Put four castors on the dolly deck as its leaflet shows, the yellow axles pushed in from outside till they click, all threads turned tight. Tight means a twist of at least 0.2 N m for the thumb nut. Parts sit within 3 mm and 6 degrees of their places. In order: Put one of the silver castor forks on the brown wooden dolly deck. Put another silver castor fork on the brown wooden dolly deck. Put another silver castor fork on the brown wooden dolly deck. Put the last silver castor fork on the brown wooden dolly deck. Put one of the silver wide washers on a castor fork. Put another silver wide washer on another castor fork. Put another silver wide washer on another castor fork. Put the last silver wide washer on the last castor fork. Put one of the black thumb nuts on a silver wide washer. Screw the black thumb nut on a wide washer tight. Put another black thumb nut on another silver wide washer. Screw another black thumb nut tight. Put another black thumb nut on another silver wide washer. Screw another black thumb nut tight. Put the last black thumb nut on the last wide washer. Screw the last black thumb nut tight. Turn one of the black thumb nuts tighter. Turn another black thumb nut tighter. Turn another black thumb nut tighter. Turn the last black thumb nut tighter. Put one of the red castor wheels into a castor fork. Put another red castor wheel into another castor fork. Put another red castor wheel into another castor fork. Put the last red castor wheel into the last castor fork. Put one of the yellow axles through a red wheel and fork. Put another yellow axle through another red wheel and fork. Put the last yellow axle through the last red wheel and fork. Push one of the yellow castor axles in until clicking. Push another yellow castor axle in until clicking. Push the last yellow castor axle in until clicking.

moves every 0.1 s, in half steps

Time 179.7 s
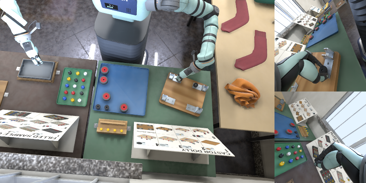C571 R394712358506598484537482409000t512534604i518542605m504541605e358659453 L579757360500600501589500546011t513477604i512443605m505464560e617710438

L500498500499608502500i501507498m500500497
L502496501499610502500t500493498
L501496503500608500500m500500497
L499496502500608500500e495480403
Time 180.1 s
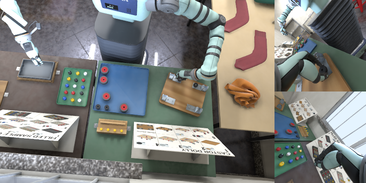C571 R395712358506598484537483409000t512534604i518542605m504541605e358659453 L580757360500600500594500466011t514477604i512443605m505464557e619704418

L499496502500610500500t499495499i501505499
L499496502501608498500t500498500i501502500m500500501
L499496502501602498500t499500500i500499500
L499496502500534500500t500501500i500499500e494500478
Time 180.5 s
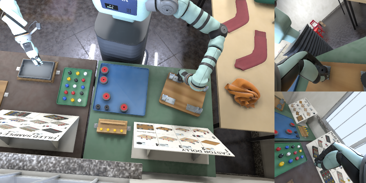C571 R395713358506598484537483409000t512534604i518542605m504541605e358659453 L580757360500600500539500408012t514478604i513443605m505464556e616700401

L501496503500446500500t500501500i500498500
L501498503500402500500t500501500i500498500
L501498503500392500500t500501500i500499500e512520580
L501498503500390500500
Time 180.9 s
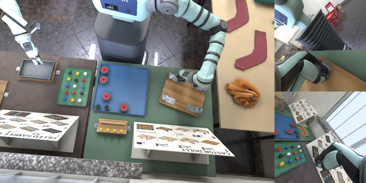C571 R395712358506598484537483409000t512534604i518542605m504541605e358658454 L579757360500600500584500445015t514479604i513441605m505464556e619703412

L499498502500390500500t500501500m500500501
L499498502500390500500t500501500m500500504e494526597
L502498501498392499500t499498500i500501500m500500506
L502498501498390499500t499499500e481524591
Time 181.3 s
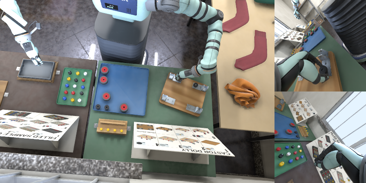C571 R395712358506598484537483409000t512534604i518542605m504541605e358659453 L580757360500600501597499525015t513480604i513441605m505464560e618708433

L499496502498396499500t500495499i501505499m500499501
L499496502497466501500t500493499i501507499m500500497
L499496502497554501500e511490461
L500498500500596500500t500495499m500500497
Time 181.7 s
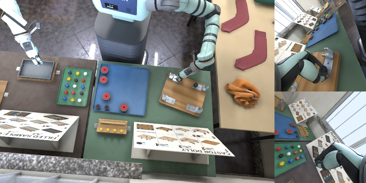C571 R395712358506598484537483409000t512534604i518542605m504541605e358659453 L579757360501600500589499546011t513477604i513443605m505464559e617708438

L500498500499606502500t500494499i500506499m500500497e515480407
L500496500499610502500
L499496502500610500500i501506499m500500497
L499496502501608498500e493482403
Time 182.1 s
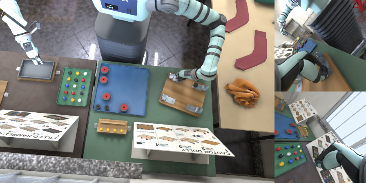C571 R395712358506598484537483409000t512534604i518542605m504541605e358659453 L580757360500600499594500465011t514477605i513443605m505464556e620703418

L499496502501608498500t499495499i501505499
L499498502501608498500t500498499i500502499m500500501
L501498503501602498500t500500499i499499500
L501496503500534500500t500501500i500499500
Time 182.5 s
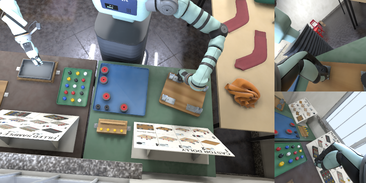C571 R395713358506598484537483409000t512534604i518542605m504541605e358659453 L580757360500600500540500408012t514478604i513443605m505464556e616700401

L499496502500446500500t500502500i500498500e506510528
L501498503500402500500t500502500i500498500
L503498503500394500500t500502500e513518576
L501498503500392500500t500502500
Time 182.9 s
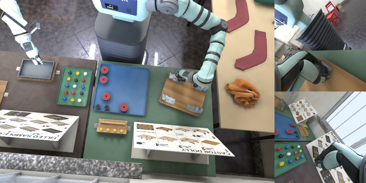C571 R395712358506598484537483409000t512534604i518542605m504541605e358658454 L580757360500600500584500445016t514480604i512440605m505464556e619702412

L499498502500390500500t499501500m500500503
L499498502500392500500t499501500m500500504e497522595
L499498502500392500500t498498500i500502500m500500506
L499498502498392499500t499499500i500501500m500500504e483522592
